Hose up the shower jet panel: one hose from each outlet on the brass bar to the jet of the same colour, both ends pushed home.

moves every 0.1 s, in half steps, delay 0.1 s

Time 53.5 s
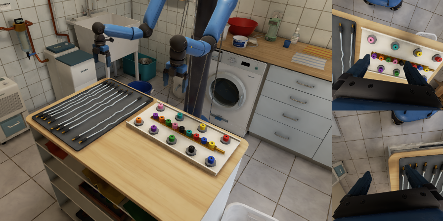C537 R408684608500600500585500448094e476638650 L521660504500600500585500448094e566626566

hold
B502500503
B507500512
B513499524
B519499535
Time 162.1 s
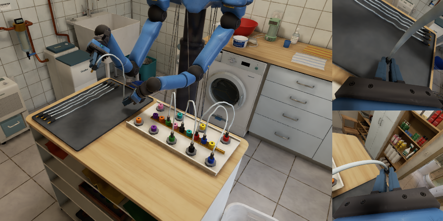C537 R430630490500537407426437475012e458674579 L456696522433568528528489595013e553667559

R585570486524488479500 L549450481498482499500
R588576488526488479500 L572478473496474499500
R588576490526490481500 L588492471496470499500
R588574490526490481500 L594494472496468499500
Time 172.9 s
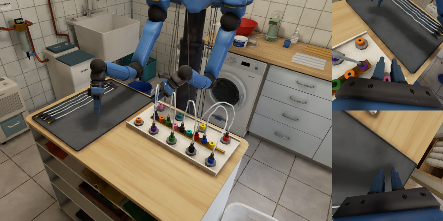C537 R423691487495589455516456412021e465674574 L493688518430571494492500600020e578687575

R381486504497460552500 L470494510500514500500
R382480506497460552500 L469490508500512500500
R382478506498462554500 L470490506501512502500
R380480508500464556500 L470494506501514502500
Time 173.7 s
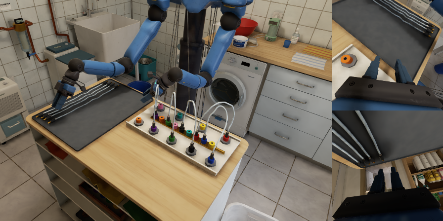C537 R372688490460572444579496438021e451668577 L480689521430571508511500599043e570682569

R487516491 L501518502500502500500
L501508502
R502500499 L500500500
hold
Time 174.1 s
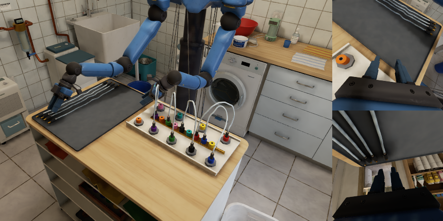C537 R369691489458571444580500440021e449667577 L480692521430571509512500599043e570682570

hold
R497528495500498500500
R493554489
R493556489501498502500
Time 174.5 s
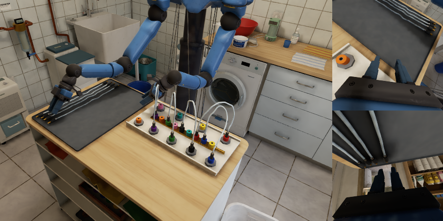C537 R369695488458571443581500441021e449667577 L480692521430571509512500599043e570682570

R496544493
R499532498
R500516500
R500506500
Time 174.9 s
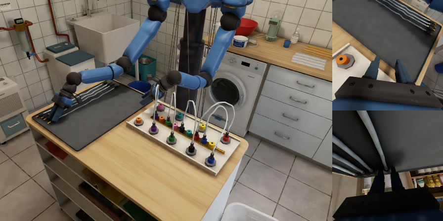C537 R368704487458571443581501441021e449667577 L480692521430571509512500599043e570682570

hold
hold
R500498500500500500479
hold
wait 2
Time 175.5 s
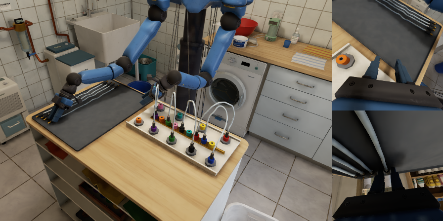C537 R368705487458571443581501441021e449666577 L480692521430571509512500599043e570682570

hold
hold
hold
hold
R502482501498500499500
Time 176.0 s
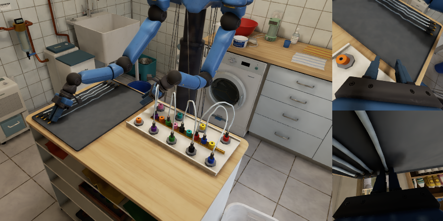C537 R368705487458571443581501441012e449666577 L480692521430571509512500599043e570682570

R505462503495502497500 L500500500
R515432502492508492500
R527406501483514484500 L500500500
R541394498473522474500 L500502500
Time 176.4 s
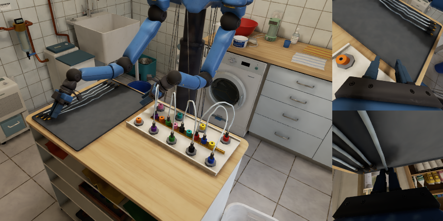C537 R369696487459570441579496439012e449667577 L480693521430571509512500599043e570682570

R552394493466526465500 L500504500
R562396490462528458500 L500504500
R570400490459530453500 L502504499
R577406493457532447500 L502506499
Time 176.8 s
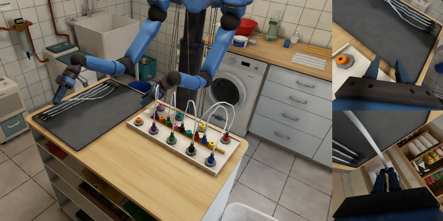C537 R380673486463564433561462431012e452669578 L479693521430571509512500599043e570682570

R583410495456530441500 L500506500
R590412497457528437500 L500506500
R593416501458524432500 L500506500
R596422504461522429500 L500506500
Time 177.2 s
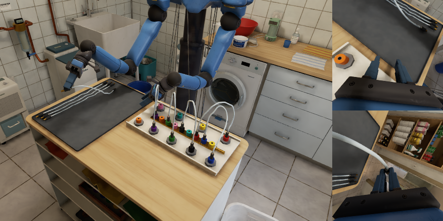C537 R396655485471555422526426438012e455672578 L479694520430571509512500599043e571682570

R597426508464520427500 L500506500
R598430512466518426500 L500506500
R595436515470514425500 L502504499
R583448516477508436500 L502504499
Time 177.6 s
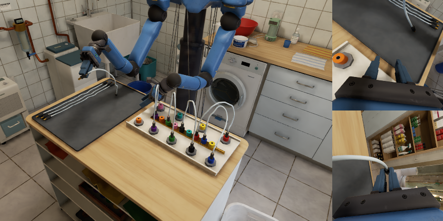C537 R420636487485542411465413465012e460674578 L479696520430571509512500599043e571683570

R568460514485504448500 L500504500
R546474511490504463500
R527484508494502477500 L500502500
R511492503497500488500
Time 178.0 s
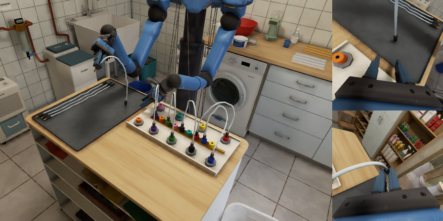C537 R433627490495535406433429478012e462675578 L480697520430571509512500599043e571683571

hold
hold
hold
hold
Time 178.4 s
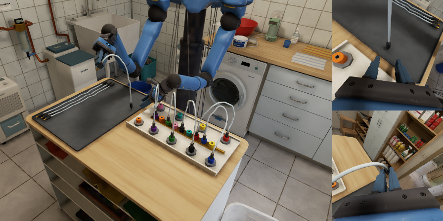C537 R436626490497533406428434479013e462675578 L480697520430571509512500599043e571683571

hold
hold
L496500501500498500500
L474508503508492500500
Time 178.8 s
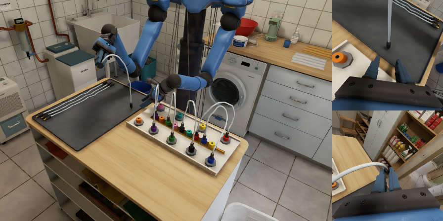C537 R436626490497533406428434479013e462675578 L480697520430571509512500599043e571683571

L450516505514486498490
R500500500 L441514503510490497500
L445510504504496499482
L463504501
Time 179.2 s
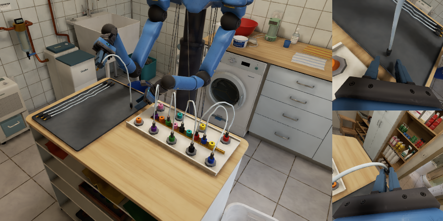C537 R436626490496533406428434479013e462675578 L470700521430571509505493600043e566680569

L482502501
L494500500
hold
L501498502
